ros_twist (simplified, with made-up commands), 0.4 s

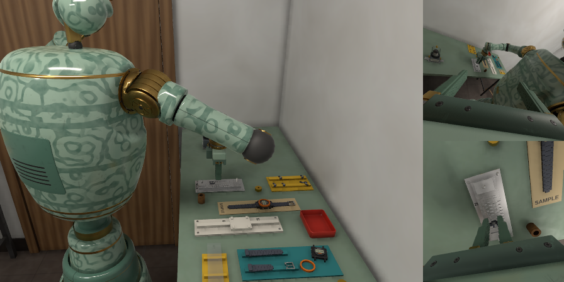R 341 -309 854, 0 1 -100, -89 -46 0, 18. L 350 212 1220, -12 -95 -30, -92 -1 39, 110. Base. Camera -622 -736 1499, 82 38 -43, 43 -90 0

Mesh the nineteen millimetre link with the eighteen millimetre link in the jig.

right_twist: {linear: {x: -0.004, y: 0.009, z: -0.034}, angular: {x: 0.00, y: 0.00, z: 0.06}}
right_gripper: {position: 0.015}
left_twist: {linear: {x: 0.000, y: 0.000, z: 0.000}, angular: {x: 0.00, y: 0.00, z: 0.00}}
left_gripper: {position: 0.110}
cmd_vel: {linear: {x: 0.000, y: 0.000}, angular: {z: 0.000}}
